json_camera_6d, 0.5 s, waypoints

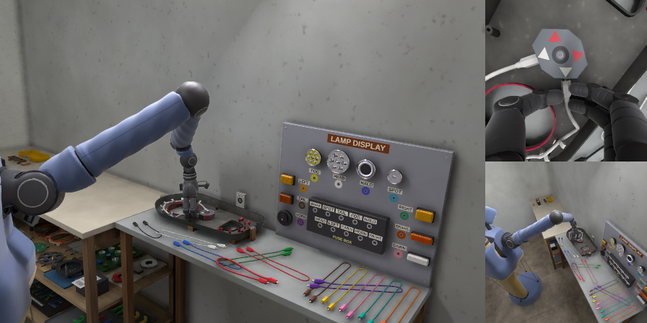R -226 246 1978, 4 96 27, -8 27 -96, 6, tips 0 -15 159, 15 14 160, -15 14 161. Base. Camera 832, 4 -96 -28
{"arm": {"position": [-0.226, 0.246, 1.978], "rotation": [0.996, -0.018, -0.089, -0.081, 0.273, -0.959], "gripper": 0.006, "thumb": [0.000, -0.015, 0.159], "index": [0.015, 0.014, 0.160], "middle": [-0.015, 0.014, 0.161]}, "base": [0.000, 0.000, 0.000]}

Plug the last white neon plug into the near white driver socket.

{"arm": {"position": [-0.226, 0.246, 1.978], "rotation": [0.996, -0.019, -0.090, -0.081, 0.273, -0.959], "gripper": 0.001, "thumb": [0.000, 0.004, 0.147], "index": [0.015, -0.003, 0.152], "middle": [-0.015, -0.002, 0.152]}, "base": [0.000, 0.000, 0.000]}
